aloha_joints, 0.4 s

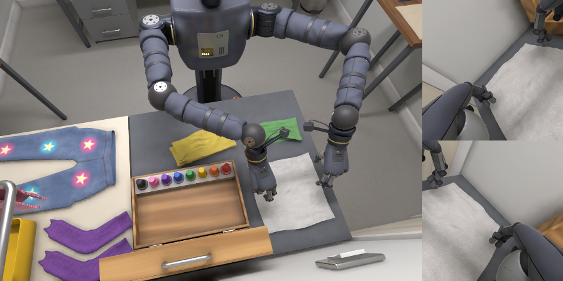R joints 95 -1 -90 56 67 -65 48, 683 91 70, 1 1 -100, 97 25 2, 67, tips 15 6 124, 24 88 126, 7 88 125, -10 41 66, -21 39 60. L joints 104 51 -104 83 83 -53 27, 667 298 70, 2 0 -100, -99 16 -2, 67, tips 15 -6 124, 24 -87 126, 6 -88 125, -10 -41 66, -22 -39 59. Torso joints 518. Base. Camera 855 -103 863, -41 5 -91, 14 99 -1
[1.820, 0.896, -1.814, 1.449, 1.450, -0.933, 0.466, 0.70, 0.015, -0.006, 0.124, 0.024, -0.087, 0.126, 0.006, -0.088, 0.125, -0.010, -0.041, 0.066, -0.022, -0.039, 0.059, 1.662, -0.012, -1.576, 0.985, 1.176, -1.141, 0.844, 0.70, 0.015, 0.006, 0.124, 0.024, 0.088, 0.126, 0.007, 0.088, 0.125, -0.010, 0.041, 0.066, -0.021, 0.039, 0.060, 0.518, 0.000, 0.000, 0.000]

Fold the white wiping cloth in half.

[1.748, 0.819, -1.815, 1.305, 1.484, -0.875, 0.396, 0.70, 0.015, -0.006, 0.124, 0.024, -0.088, 0.126, 0.006, -0.088, 0.125, -0.010, -0.041, 0.066, -0.021, -0.039, 0.059, 1.602, -0.098, -1.572, 0.768, 1.188, -1.065, 0.717, 0.70, 0.015, 0.006, 0.124, 0.024, 0.088, 0.126, 0.007, 0.088, 0.125, -0.010, 0.041, 0.066, -0.021, 0.039, 0.060, 0.518, 0.000, 0.000, 0.000]
